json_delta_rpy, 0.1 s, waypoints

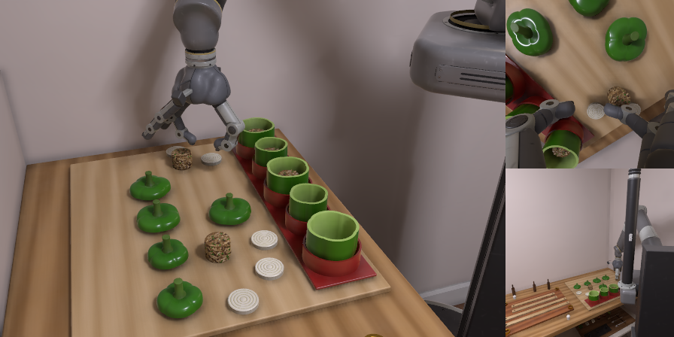R 546 201 81, 0 2 -100, 100 -3 0, 46, tips 0 -36 158, 30 124 157, 0 33 161, -30 124 157. Base. Camera 62 1021 569, 36 -79 -50, -91 -41 -1

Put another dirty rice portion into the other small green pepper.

{"arm": {"position": {"x": 47.5, "y": -5.0, "z": -6.1}, "rotation": {"roll": -0.7, "pitch": -0.9, "yaw": -2.0}, "thumb": {"thumb_x": 0.0, "thumb_y": 1.0, "thumb_z": 0.1}, "index": {"index_x": 0.0, "index_y": -0.5, "index_z": 0.6}, "middle": {"middle_x": 0.0, "middle_y": 0.1, "middle_z": -0.1}, "ring": {"ring_x": 0.0, "ring_y": -0.6, "ring_z": 0.6}}, "base": {"forward": 0.3, "left": 0.0, "turn_left": 0.0}}
